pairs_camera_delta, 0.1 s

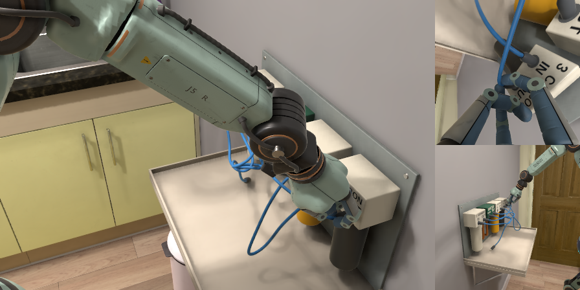R 207 118 719, 51 57 64, 78 -63 -6, 21, tips 0 27 99, 10 -10 139, -8 -11 139. Camera 1564, -2 -82 -58

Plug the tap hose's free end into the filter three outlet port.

position x=+7 y=+0 z=+3 rotation rx=+0.1 ry=+0.3 rz=-0.3 grip=-15 thumb thumb_x=+0 thumb_y=+0 thumb_z=+1 index index_x=-13 index_y=+9 index_z=-2 middle middle_x=+9 middle_y=+11 middle_z=+1
